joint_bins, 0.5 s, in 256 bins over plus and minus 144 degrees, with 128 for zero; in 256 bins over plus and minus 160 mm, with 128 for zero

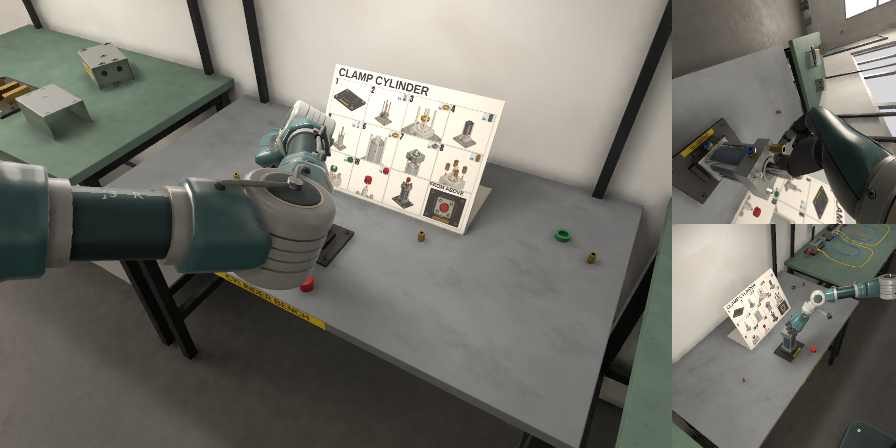R joints 58 33 -74 67 100 -41 -94, 661 -66 195, 51 7 -86, -14 99 0, 2, tips 14 34 124, 16 59 126, 6 44 74, -10 40 66, -21 39 59. Torso joints 899. Base. Camera 56 -583 771, 61 42 -67, 52 -85 -6

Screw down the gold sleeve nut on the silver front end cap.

126 128 128 138 83 131 186 0 129 132 127 129 124 126 128 128 125 128 128 125 128 128 125 128 128 128 128
